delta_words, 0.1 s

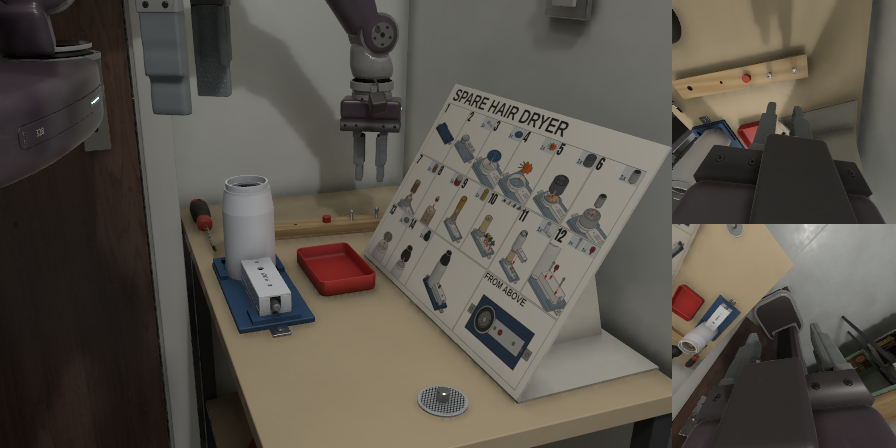R -113 90 542, 1 100 0, -22 0 -97, 71. L 56 316 1079, -1 100 -1, 99 1 -13, 23. Base. Camera 429, 0 35 94, 100 0 0

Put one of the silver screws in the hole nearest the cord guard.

R right 0 tipaway 0 L right 14 down 12 away 38 cw 3 B500500500
